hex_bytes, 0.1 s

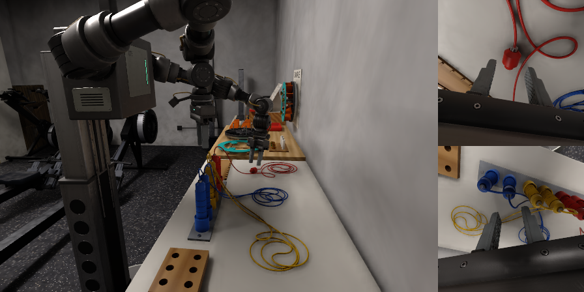R -56 197 771, 0 100 0, -37 0 93, 33. L 172 415 1201, -17 98 -12, 59 0 -81, 46. Base. Camera 474, -1 26 96, 100 2 0

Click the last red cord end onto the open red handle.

800800800800800800B3580E7FF84C7F880381095A800800800
